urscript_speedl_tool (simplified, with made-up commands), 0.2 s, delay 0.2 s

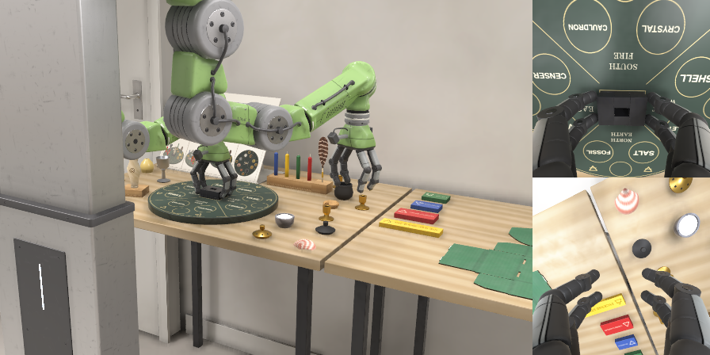R 224 423 1496, 0 100 0, -64 0 76, 59, tips 18 -38 147, 18 37 147, -18 37 147, -18 -37 147. L -146 524 1747, 0 100 0, -86 0 50, 68, tips 18 43 146, 18 -42 146, -18 -42 146, -18 42 146. Base. Camera 563, 0 27 96, 100 -1 0

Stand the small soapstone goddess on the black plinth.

right: speedl(in_tool([0.000, 0.000, 0.000, 0.00, 0.00, 0.00]), a=5)
right: rq_move(135)
right: set_thumb([0.000, 0.000, 0.000])
right: set_index([0.000, 0.000, 0.000])
right: set_middle([0.000, 0.000, 0.000])
right: set_ring([0.000, 0.000, 0.000])
left: speedl(in_tool([0.006, 0.029, -0.128, 0.00, -0.01, 0.17]), a=5)
left: rq_move(84)
left: set_thumb([0.000, 0.000, 0.000])
left: set_index([0.000, 0.000, 0.000])
left: set_middle([0.000, 0.000, 0.000])
left: set_ring([0.000, -0.007, 0.001])
set_base([0.000, 0.000, 0.00])
